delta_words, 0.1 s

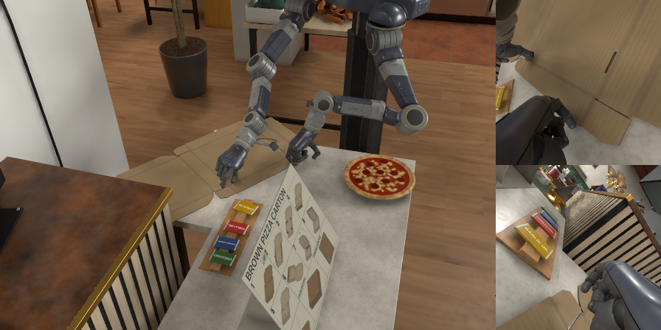R -128 1100 1293, -35 89 -28, -37 -41 -84, 38, tips 15 10 113, 15 83 115, 6 44 74, -10 40 66, -21 39 59. L 147 1110 1418, 24 96 -12, 96 -22 20, 36, tips 15 -11 114, 15 -80 114, 6 -44 74, -10 -41 66, -21 -39 60. Base. Camera 1121, -3 62 79, 100 5 0

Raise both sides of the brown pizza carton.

R down 4 away 1 tipaway 0 open 4t501496501i500500500m500500500r500500500l500500500 L left 7 down 3 away 16 cw 4 open 1t500500500i501499500m500500500r500500500l500500500 B500500500
